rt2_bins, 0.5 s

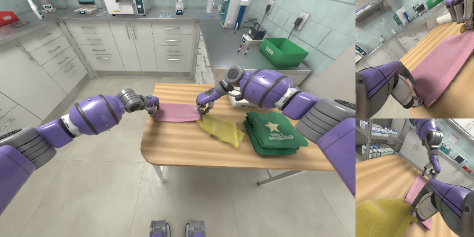R 562 -128 851, 0 0 -100, -1 100 0, 0, tips 15 37 123, 16 55 124, 7 45 63, -10 43 56. L 593 120 819, 7 -4 -100, -93 35 -8, 24, tips 15 -20 124, 15 -74 125, 6 -44 74, -10 -40 66. Base. Head 0 52. Camera 161 0 1309, 62 0 -78, 0 -100 0

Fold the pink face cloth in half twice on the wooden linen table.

0 128 128 128 128 128 128 255 128 128 128 128 128 128 128 128 128 128 128 128 132 129 128 129 130 147 150 128 135 128 128 121 128 128 128 128 128 128 128 128 128 128 128 128
